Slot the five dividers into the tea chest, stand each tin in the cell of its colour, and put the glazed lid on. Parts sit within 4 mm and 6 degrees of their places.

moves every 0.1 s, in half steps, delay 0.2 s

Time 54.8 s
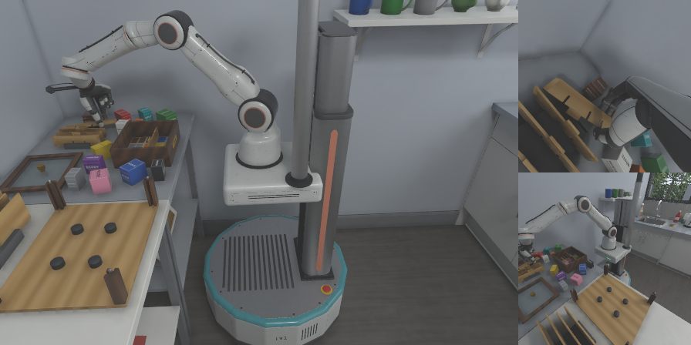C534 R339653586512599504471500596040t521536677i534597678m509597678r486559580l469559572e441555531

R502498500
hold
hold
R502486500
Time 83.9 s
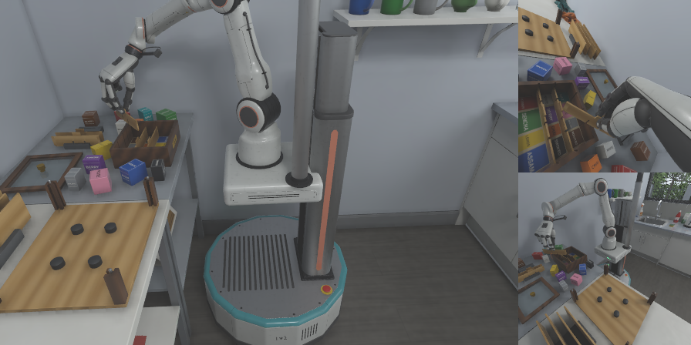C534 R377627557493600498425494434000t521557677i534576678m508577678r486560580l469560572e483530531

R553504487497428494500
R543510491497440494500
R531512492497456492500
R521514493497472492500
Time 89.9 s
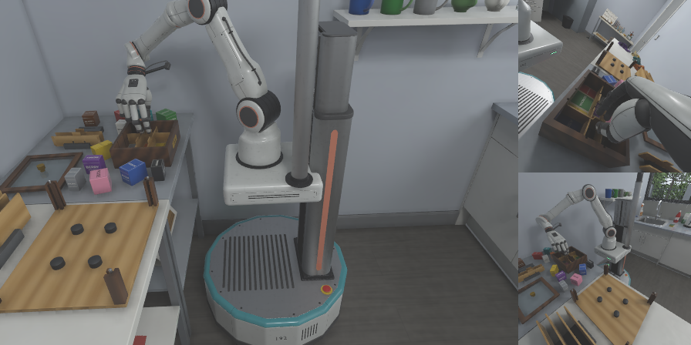C534 R396646552503599489501489401012t521550676i534584679m508583678r486557593l470555584e466539542

R387488496503500510500
R376502495503500512500
R374510496502500514500
R375514498502500514500
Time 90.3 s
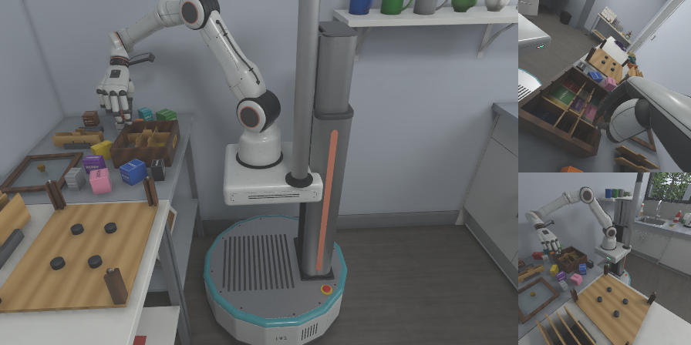C534 R380637552498599490501490401012t521550676i534584679m508583678r486557594l470556585e458544543

R377518497504500514500
R387516496504500516500
R401514498502500514500i500499499
R419510500502500512500
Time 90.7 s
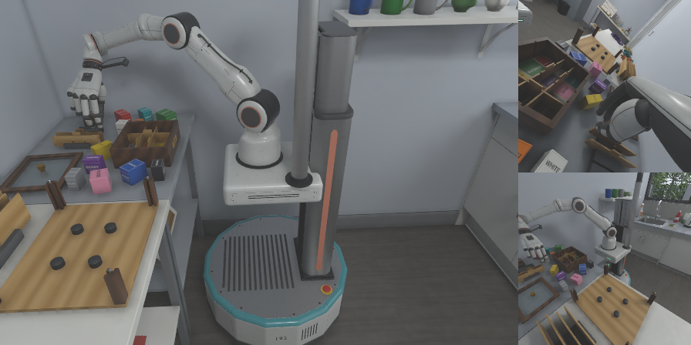C534 R348640552491599491503492400012t521550676i534584679m508583678r486557594l470556585e441561547

R443508499501500510500
R466504498
R486500500501502506500
hold
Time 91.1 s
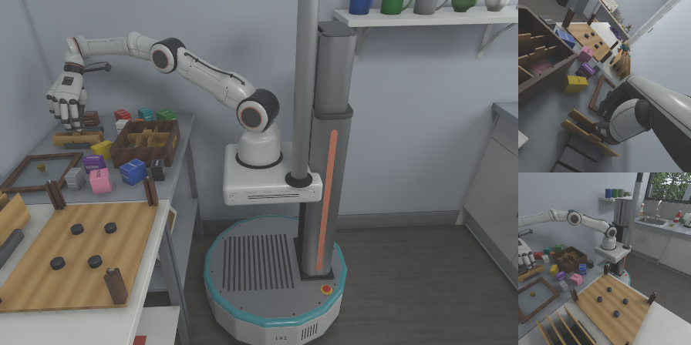C534 R331643551485599492504493400012t521550676i534583678m508583678r486557594l470556585e429579549

hold
hold
hold
hold
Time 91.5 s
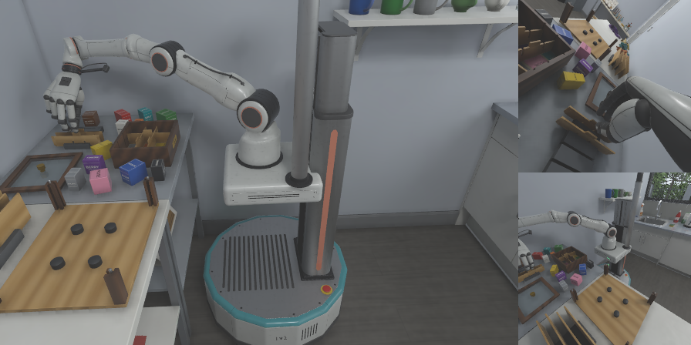C534 R328643551483598493503493400012t521550676i534583678m508583678r486557594l470556585e429580549

R502502500
R502506500
R502510500
R502510500502500502500
R502510502
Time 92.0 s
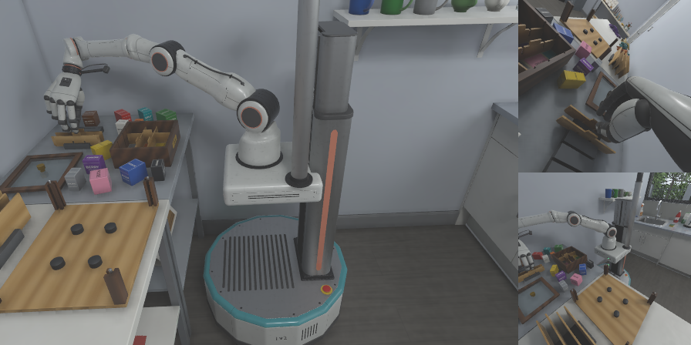C534 R328644551483598493503493400012t521550676i534583678m508583678r486557594l470556585e429580549

R502508500
R500510500
R500510500t500503500i500497500m500496500
R502510500t500504500i500496500m500495500
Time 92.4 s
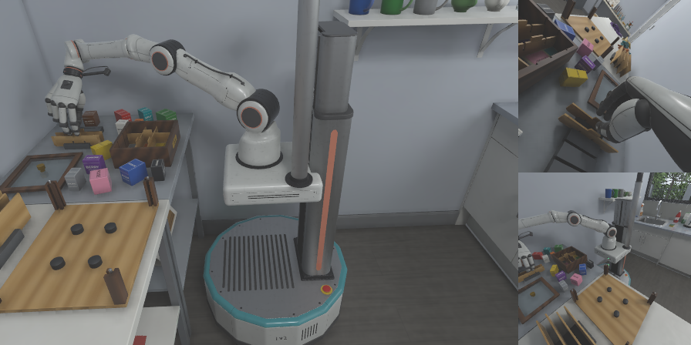C534 R328646551482598494503494400012t521550676i534583678m508583678r486557594l470556585e429580549

R504510499m500495500
Rt500504500i499496500m500495500
R502500500i500496501m500495500
Rt500499500i500496500m500499499
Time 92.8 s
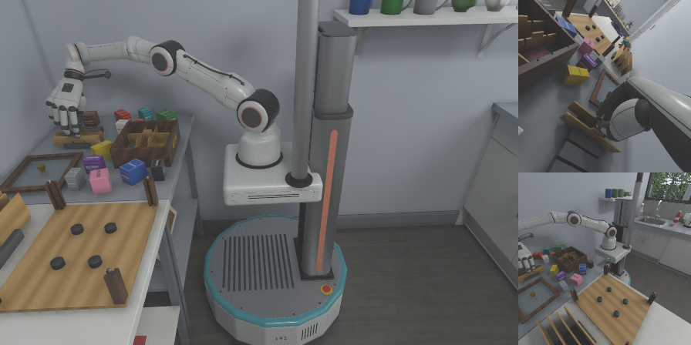C534 R328649551482598494503494400004t521553676i534579678m508578678r486557594l470556585e429580549

Rt500501500i500500499m500498499
Rt501512496i498497498m500495497r500500498l501500498
Rt502522493i498493497m500491496r500500496l501501496
Rt503525490i498490496m499488494r500500496
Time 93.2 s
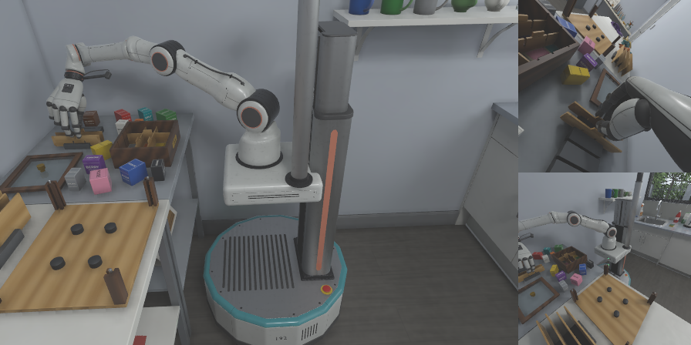C534 R328649552482598494503494400002t521552677i534576678m509576678r486557594l470556585e429580549

R502490500i498490496r500500496l501501496
R502478500t503523491i497489496r500500496l501501497
R504454499500502500500r500500496l501501497
R506430499500504500500r500501496l500501497
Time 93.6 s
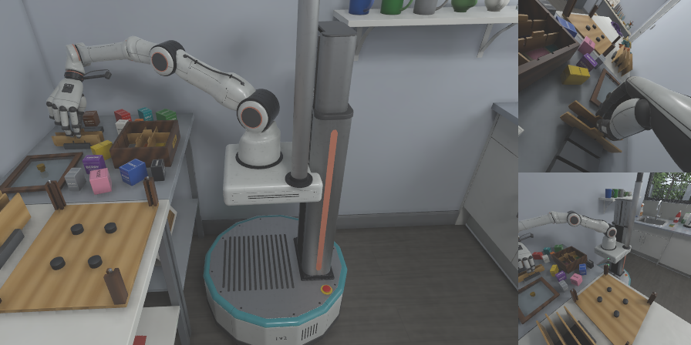C534 R328649552482598494503494400000t521556676i534576677m509575678r486557589l470557580e429580549

R510420497500510502500
R514430496500516500500r499501496l500501497
R522450495500524500500
R526472495500530500500r499501497l500501497
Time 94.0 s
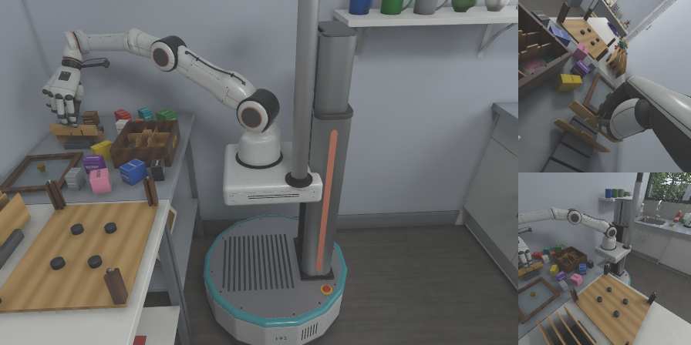C534 R329636552481598494499494400000t521556676i533576678m509575678r486558584l470558576e432574548

R531486494500536500500
R535494494500542500500r500502498l500501498
R539496493500548502500
R545498492500554502500
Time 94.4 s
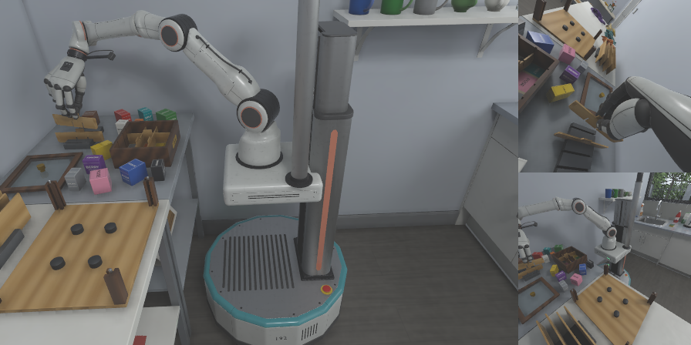C534 R334629551481598499477494403000t521556676i533576678m509575678r486559581l469559573e443557544

R549498492500558502500
R551498490500562500500
R553498489500568500500
R553498489502568502500
